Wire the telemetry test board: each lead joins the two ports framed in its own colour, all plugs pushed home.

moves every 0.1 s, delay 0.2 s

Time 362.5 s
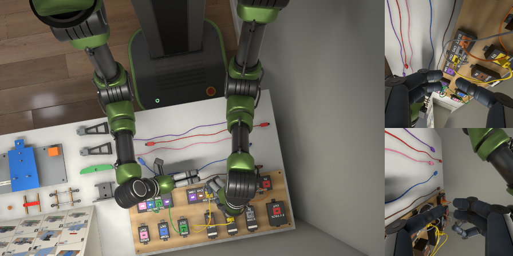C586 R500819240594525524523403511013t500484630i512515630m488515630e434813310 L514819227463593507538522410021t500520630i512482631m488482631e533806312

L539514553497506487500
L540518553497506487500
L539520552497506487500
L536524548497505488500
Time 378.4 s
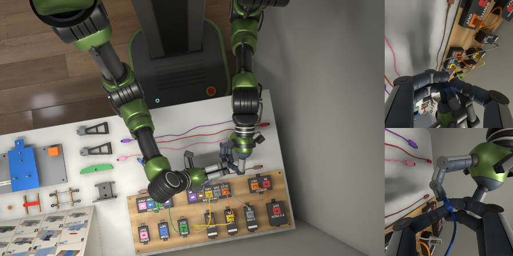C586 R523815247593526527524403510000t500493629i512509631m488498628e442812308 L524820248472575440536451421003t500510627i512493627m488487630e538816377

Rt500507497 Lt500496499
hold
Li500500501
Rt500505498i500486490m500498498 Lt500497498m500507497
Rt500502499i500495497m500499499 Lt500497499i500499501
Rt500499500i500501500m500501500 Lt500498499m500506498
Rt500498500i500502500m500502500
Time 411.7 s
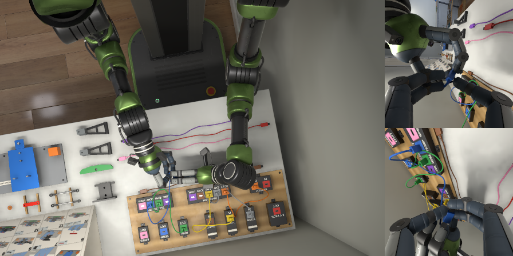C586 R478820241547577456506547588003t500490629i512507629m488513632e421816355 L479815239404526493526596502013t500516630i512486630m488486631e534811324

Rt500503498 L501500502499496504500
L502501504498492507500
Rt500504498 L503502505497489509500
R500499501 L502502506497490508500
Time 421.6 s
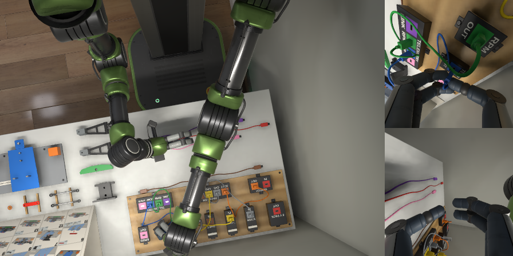C586 R495819270594525524523403511014t500484629i512515630m488515631e428818337 L470837191454588511548535420000t500507627i512491631m488503627e513773282

hold
L501499501
L505499500
L508499499
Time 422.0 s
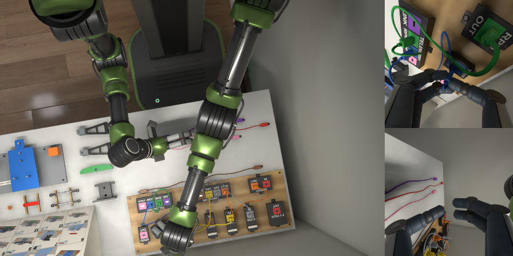C586 R495819270594525524523403511014t500484629i512515630m488515631e428818337 L468837192454588511548535420000t500507627i512491631m488503627e512773282

L509499499
L507499499
hold
hold
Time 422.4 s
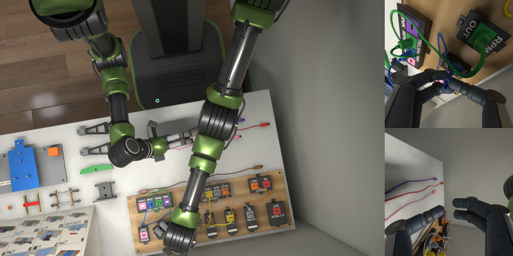C586 R495819270594525524523403511014t500484629i512515630m488515631e428818337 L470837191454588511548535420000t500507627i512491631m488503627e512773282

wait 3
L502499501
L502500501
hold
L501501501
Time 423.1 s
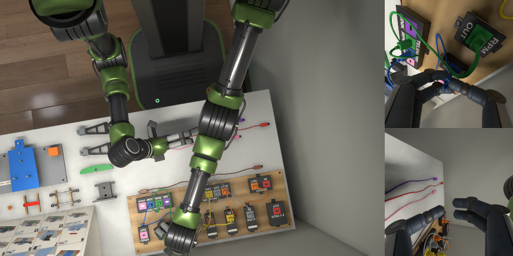C586 R495819270594525524523403511014t500484629i512515630m488515631e428818337 L470837191454588511548535420000t500507627i512491631m488503627e513773281

L501503501
Lt500483487i500519488
Lt500481484i500521486m500510492
Lt500479481i500523484m500512490
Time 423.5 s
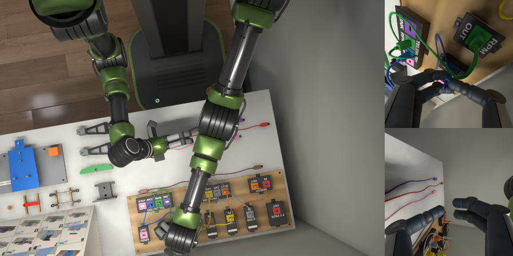C586 R495819270594525524523403511014t500484629i512515630m488515631e428818337 L470837191454588511548535420000t500507627i512491631m488503627e513772281

Lt500478480m500513489
Lm500513490
Lt500479481
hold
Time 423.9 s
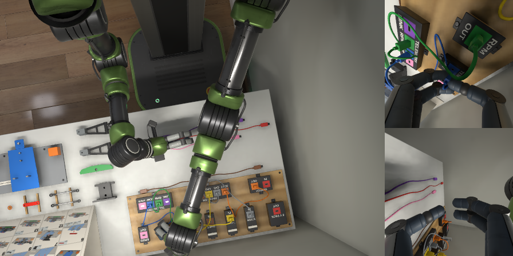C586 R495819270594525524523403511014t500484629i512515630m488515631e428818337 L471837191454588511548535420000t500506626i512490631m488504626e513772281

hold
L500503502500501500500
L500505502500502500500
L500507502500504500500
L499508502500504500500
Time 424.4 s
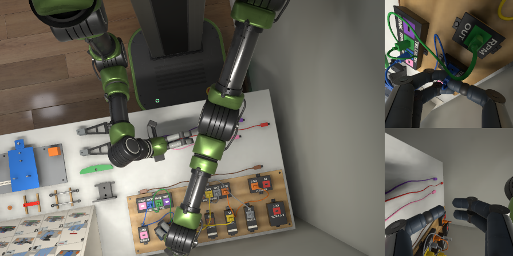C586 R495819270594525524523403512014t500484629i512515630m488515631e428818337 L471837191454588511548535420000t500506626i512490631m488504626e513772281

hold
L500507503500502500500
hold
hold
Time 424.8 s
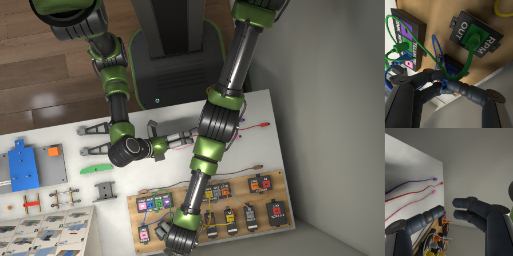C586 R495819270594525524523403512014t500484629i512515630m488515631e428818337 L471838191455588513545535418000t500505625i512489632m488504626e513770280

hold
L500504503500499500500t500481484i500525483
L500501503500498500500
L500496503500496500500
L500490503500496500500
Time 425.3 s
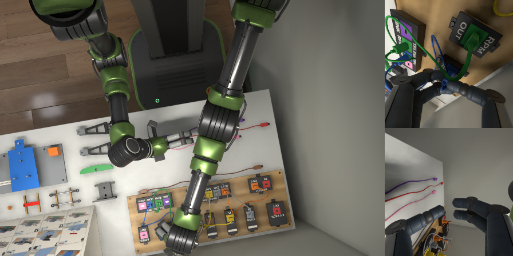C586 R495819270594525524523403512014t500484629i512515630m488515631e428818337 L471838191455588513545535418000t500505625i512489632m488504626e513770280

L498482503
L495474504500498501500t500482487i500523485m500510493
L490465505t500485489i500521487m500508495
L486458506t500488492i500518489m500506496
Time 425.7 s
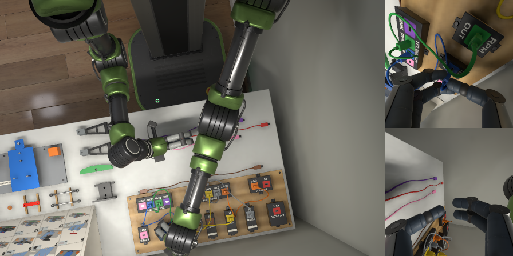C586 R495819270594525524523403511014t500484629i512515630m488515631e428818337 L470836191454588511548535420000t500505625i512489632m488504626e513773282

L481453507t500491494i500516491m500503497
L477451508
L472453509t500488492i500518490m500506496
L467455509t500486490i500520488m500509494
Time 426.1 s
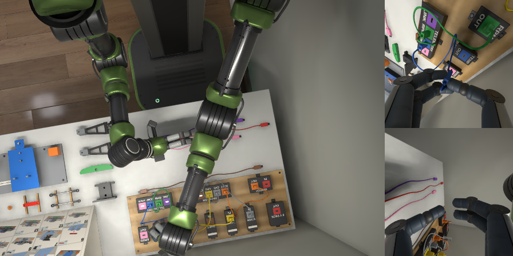C586 R495819270594525524523403511014t500484629i512515630m488515631e428818337 L466823192454588511549535420000t500505626i512489632m488503627e511773282

L462456509
L460458509
L461460509t500485489
L464464508
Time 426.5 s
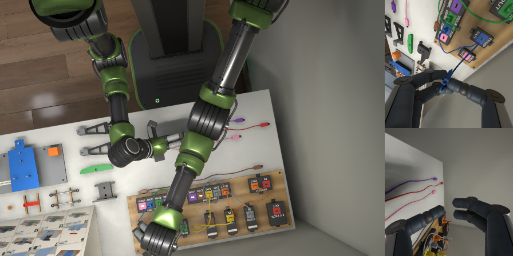C586 R495819270594525524523403511014t500484629i512515630m488515631e428818337 L455808195454588511549535420000t500505626i512489632m488503627e505769282

L474473506
L484483504
hold
L499497502
